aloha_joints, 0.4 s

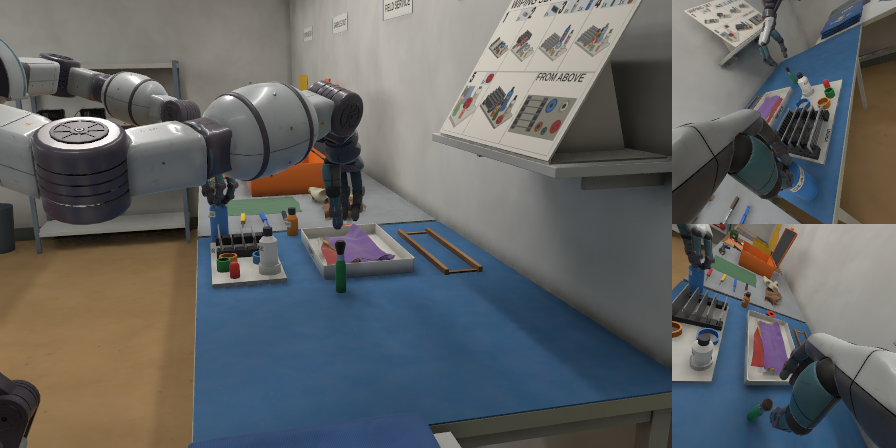R joints 103 29 -69 74 89 -65 -28, 873 -28 164, 0 1 -100, 39 92 1, 49, tips 21 23 153, 30 93 155, 6 93 154. L joints 65 92 -51 123 87 -37 -8, 569 401 120, 5 -1 -100, -79 62 -5, 10, tips 22 -43 153, 30 -71 153, 5 -76 155. Torso joints 419. Base. Camera 765 -1241 455, 7 97 -25, 100 -8 -2
[1.130, 1.611, -0.895, 2.153, 1.516, -0.640, -0.144, 0.08, 0.022, -0.043, 0.153, 0.030, -0.071, 0.153, 0.005, -0.076, 0.155, 1.789, 0.500, -1.201, 1.300, 1.560, -1.133, -0.487, 0.42, 0.021, 0.023, 0.153, 0.030, 0.093, 0.155, 0.006, 0.093, 0.154, 0.419, 0.000, 0.000, 0.000]

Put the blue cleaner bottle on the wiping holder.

[1.135, 1.614, -0.888, 2.156, 1.524, -0.653, -0.142, 0.00, 0.023, -0.056, 0.149, 0.030, -0.066, 0.151, 0.006, -0.068, 0.152, 1.789, 0.501, -1.201, 1.301, 1.560, -1.132, -0.486, 0.41, 0.021, 0.023, 0.153, 0.030, 0.092, 0.155, 0.006, 0.093, 0.154, 0.419, 0.000, 0.000, 0.000]
